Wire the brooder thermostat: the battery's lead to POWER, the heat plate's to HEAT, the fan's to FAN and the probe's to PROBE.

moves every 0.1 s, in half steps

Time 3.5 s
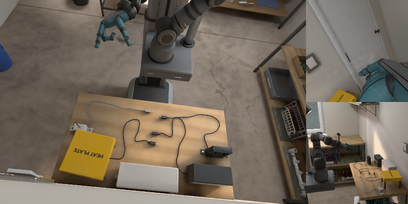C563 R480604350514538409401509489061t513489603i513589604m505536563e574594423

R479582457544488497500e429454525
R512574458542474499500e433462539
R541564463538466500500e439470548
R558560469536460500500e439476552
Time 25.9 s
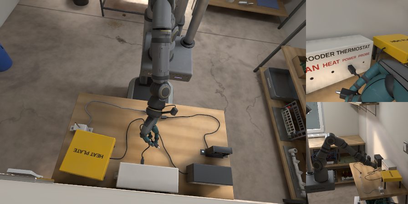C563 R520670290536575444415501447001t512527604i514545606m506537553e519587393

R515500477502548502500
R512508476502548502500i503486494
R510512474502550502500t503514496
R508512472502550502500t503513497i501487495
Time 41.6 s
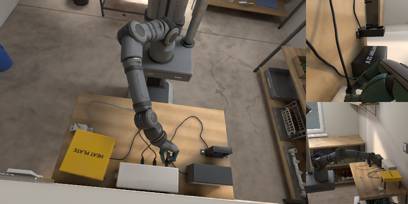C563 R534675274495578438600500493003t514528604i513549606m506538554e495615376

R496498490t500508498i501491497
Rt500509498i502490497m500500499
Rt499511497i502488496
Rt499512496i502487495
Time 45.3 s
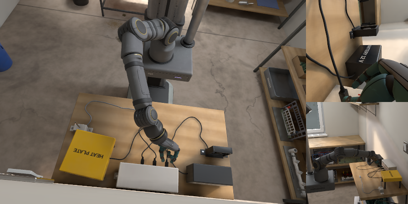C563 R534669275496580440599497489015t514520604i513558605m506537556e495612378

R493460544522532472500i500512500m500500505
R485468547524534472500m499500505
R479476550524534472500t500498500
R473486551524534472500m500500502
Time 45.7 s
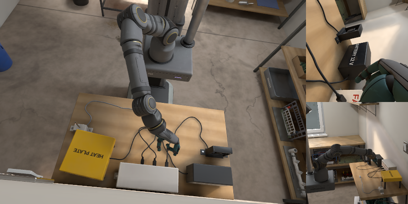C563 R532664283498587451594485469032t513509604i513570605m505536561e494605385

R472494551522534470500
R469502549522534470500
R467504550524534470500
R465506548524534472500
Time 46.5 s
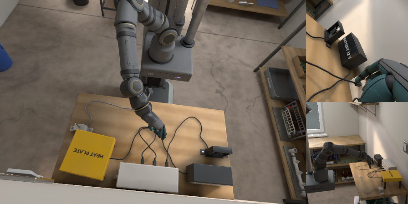C563 R523664299512595472569472434032t513509604i513570605m505536562e490599401

R467506550522534470500
R465508550522534472500
R465508550524534472500
R465508550524532472500
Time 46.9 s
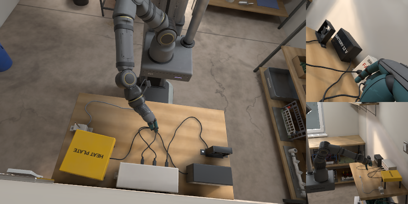C563 R517666308525595481547471417032t513509604i513570605m505536562e490596408

R465508550524532472500
R465508550524534472500
R465508550524534472500
R466508552524534472500
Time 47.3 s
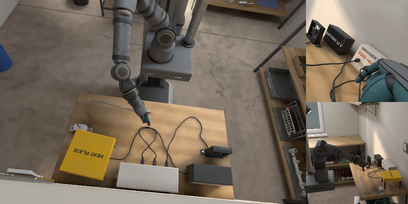C563 R513667316535593487529476407032t513509604i513570605m505536562e492594415

R466508552522534472500
R466508552522534472500
R468508552522534470500
R465510550524534470500
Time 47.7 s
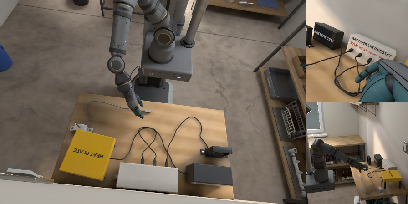C563 R507668326549586491504487401032t513509604i513570605m505536562e494591420

R465510550524534470500
R472508543521528477500
R482504527
hold
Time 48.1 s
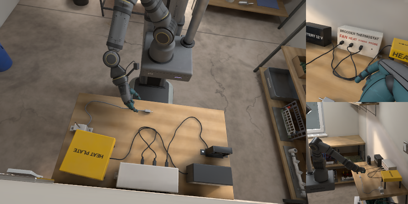C563 R503669332559580491488498401032t513509604i513570605m505536562e498589423

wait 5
R500500498
hold
hold
R521520495t500503500i500498500
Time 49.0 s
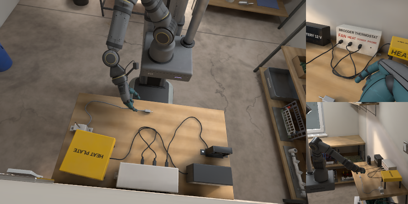C563 R502669333560580491486500401032t513509604i513570605m505536562e498589423

R541540492500498500500t500505500i500495500
R557562489500496500500t500505500
R557568489500496500500t500504500i500495500
R543564493t500504500i500495500
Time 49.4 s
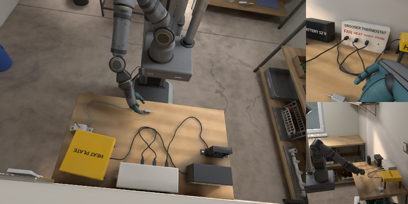C563 R509677332560579492488500401024t513514604i513565605m505536562e492593422

R528554496t500504500i500495500
R514536498t500504500i500495500
Rt500504500i500494500
Rt500504500i500494500
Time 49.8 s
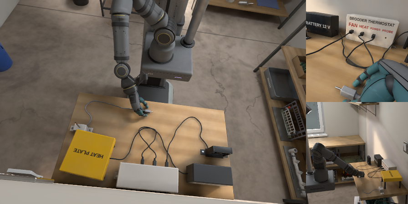C563 R513684331560579493488500401018t514518605i513560606m505536562e487598420

Rt499504500i500494500
Rt499505500i500493500
Rt499505500i500492499
Rt499505500i500491499
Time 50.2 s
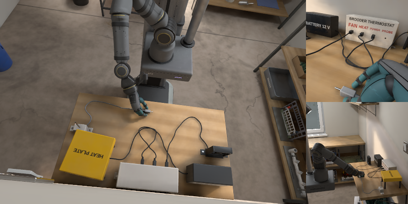C563 R513684331560579492488499401012t513522605i513557606m506536562e487598420

Rt499505500i500491499
Rt499505500i501494500
Rt499506500i501494500
Rt499504499i501496499
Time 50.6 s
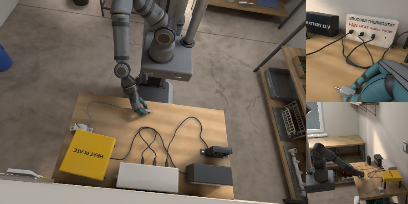C563 R513684331560579493488500401005t514525605i513549606m506536562e487598420

Rt499509497i501491496m500500498
Rt500514495i502487494m500500497
Rt500515494i502487494
Rt499516495i502487495m500500497
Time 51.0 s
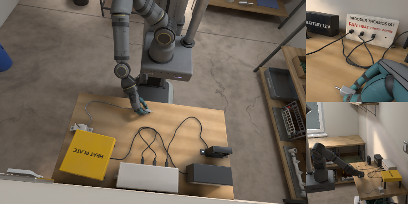C563 R513684331560579493488500401003t515526605i514546605m506536560e487598420

hold
R499490494500506500500m500500497
R496472488500516500500
R495454483500528500500
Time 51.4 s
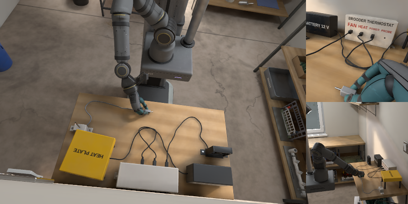C563 R513683331560579491485500401002t513527605i513547606m506537557e488597421

R493444481500538500500t501511497i502490496m500500497
R492446475500546500500t501507498i501493498
R489452469500548500500t501508498i501492497m500501498
R488460461500548500500
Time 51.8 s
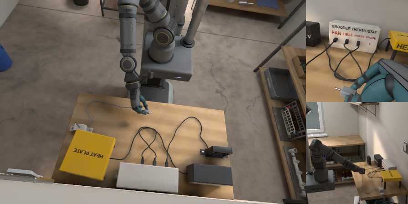C563 R512674326556580478463500407003t513527605i513548606m506537554e494591425

R485470454502548500500t502509498i502490497
R484480448500550500500t501507498i501493498
R483488446500550500500e472520476
R483496446500550500500t501509498i501491497e461530468
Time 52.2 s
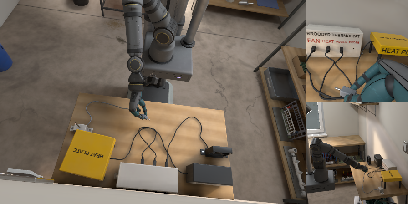C563 R509670318548580464439500421004t513527605i513548606m506538554e495591422

R481498446500550500500t501510497i502490496e467526455
R481500444500550502500t501512497i502488496e477522443
R481500442500550502500t501513496i502487495m500500499
R483502442500548502500t502514495i503486494
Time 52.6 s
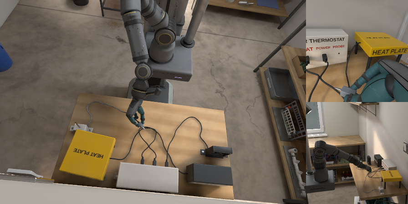C563 R505670309536580452420501441003t513527605i513547606m506538553e491595414

R483502442500550502500t502515495i503485494
R483502442500550502500
R483502442500550502500
R485502442500550502500
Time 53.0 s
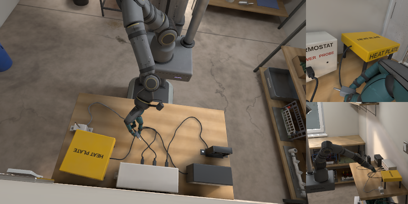C563 R502671299521580444406500465003t514527605i516547606m506537553e492597401

R487504441500548500500
R489508441500548500500
R489512443500548502500
R491516443500544502500
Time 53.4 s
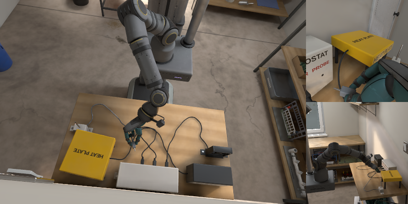C563 R499672290506581441400501492003t514527605i516547606m506537553e495603387

R493518442500536502500t503513496i500487495e522556422
R495516454500524502500t503515495i500485494
R497512470
R498504488i503486494
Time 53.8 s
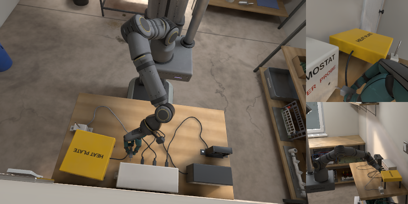C563 R498674282495581442400500508003t515527605i513547606m506537553e498611377

R499500496500502500500t502510497i502490496
Rt501507498i501493498
Rm500500501
hold
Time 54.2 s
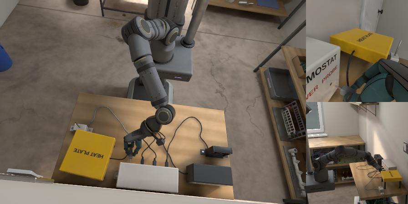C563 R498675281494581442400500509003t515527605i513548606m506537553e498611376

R498500500500498500500
R497500496498496500500
R495502493498492500500
R496502490
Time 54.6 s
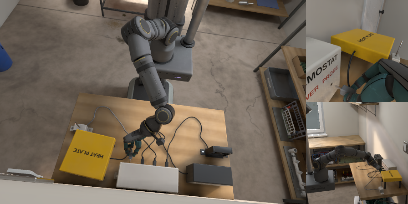C563 R498675281495581441400500507003t515527605i513548606m506537554e498611376

R496502488
R498500488
R498498488t499506498m500500501
R500498488
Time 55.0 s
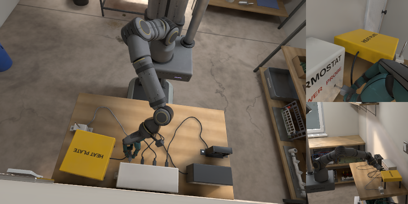C563 R498675279496581441400500506003t515527605i513548606m506537554e498612376

R502498490
hold
hold
Rt501508498i502490496
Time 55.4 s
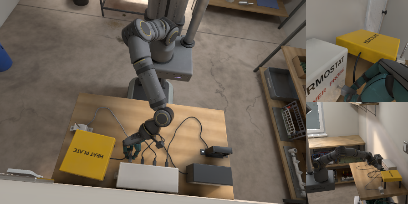C563 R498675278496581441400500506003t514527604i513548606m506537554e499612375

Rt501509498i502489496m500500499
Rt501511497i502488495
Rt501513496i502487495
R499500496t502520493i504480491
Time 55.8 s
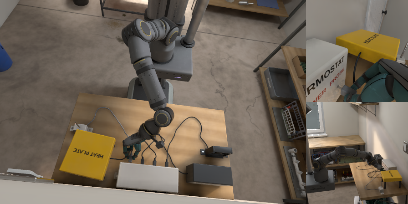C563 R498675278496581441400500506003t514527605i513547605m506538554e499612375

R501500496t503529487i506472485
R501500494i506472484
R503500491m500500499
R502500488
